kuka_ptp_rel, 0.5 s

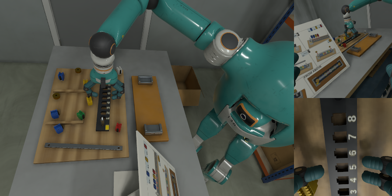R joints 97 106 -75 105 -77 80 64, 450 -454 874, 0 0 -100, -75 66 0, 50, tips 0 -34 131, 12 33 132, -12 33 132. L joints 47 50 22 123 -63 77 -132, 419 159 1069, 15 -97 -20, -96 -9 -28, 126, tips 0 75 145, 12 -74 147, -12 -74 147. Torso joints 379. Base. Camera 716 -93 1439, -53 -34 -78, -68 72 15

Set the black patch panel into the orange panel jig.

R: PTP_REL {A1 -1.69, A2 -0.59, A3 -0.78, A4 0.10, A5 -0.86, A6 -2.41, A7 0.15}
R: GRIP(50.1)
L: PTP_REL {A1 0.04, A2 0.00, A3 -0.06, A4 -0.02, A5 -0.03, A6 -0.02, A7 0.01}
